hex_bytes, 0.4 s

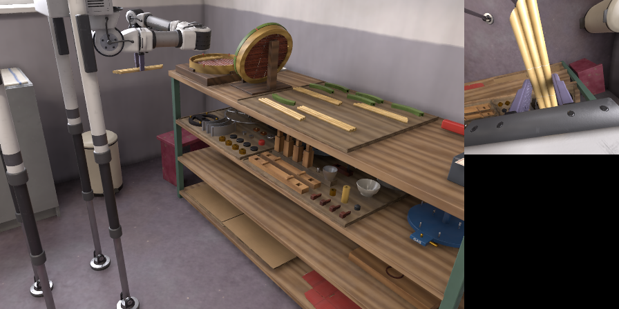R -422 448 1822, 0 100 0, -57 0 82, 38. Base. Camera 1365, 1 44 90, 100 -2 0

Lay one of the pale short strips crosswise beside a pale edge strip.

8008016BE800800800BD0800800800
